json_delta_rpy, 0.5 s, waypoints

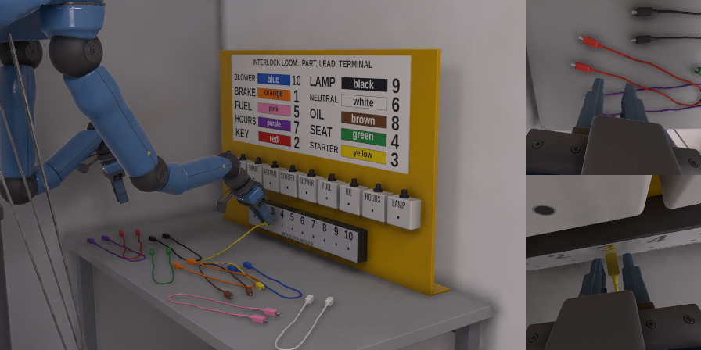R 703 -22 81, 60 0 -80, 0 -100 0, 24. L 375 290 135, 25 -4 -97, -17 -98 0, 24. Base. Camera -449 -1723 596, 55 82 -18, 83 -56 -2

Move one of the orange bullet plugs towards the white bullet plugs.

{"right": {"position": {"x": -101.9, "y": -2.0, "z": 39.7}, "rotation": {"roll": 0.1, "pitch": 2.0, "yaw": 23.5}}, "left": {"position": {"x": -0.1, "y": 0.0, "z": -0.1}}, "base": {"forward": 0.2, "left": 0.0, "turn_left": 0.0}}
